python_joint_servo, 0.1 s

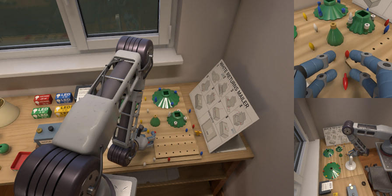R joints 11 80 140 9 -94 97, 595 -120 81, 76 -31 -58, -38 -92 0, 22, tips 18 -19 147, 18 19 147, -18 19 147, -18 -19 147. Torso joints 546. Base. Camera 68 -199 908, 68 10 -73, 12 -99 -2
arm.servo_j([0.197, 1.401, 2.442, 0.161, -1.649, 1.695])
arm.gripper.move(0.022)
arm.move_thumb(0.018, -0.019, 0.147)
arm.move_index(0.018, 0.019, 0.147)
arm.move_middle(-0.018, 0.019, 0.147)
arm.move_ring(-0.018, -0.019, 0.147)
torso.move(0.546)
base.move(0.000, 0.000, 0.000)

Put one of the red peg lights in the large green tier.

arm.servo_j([0.194, 1.449, 2.419, 0.186, -1.706, 1.722])
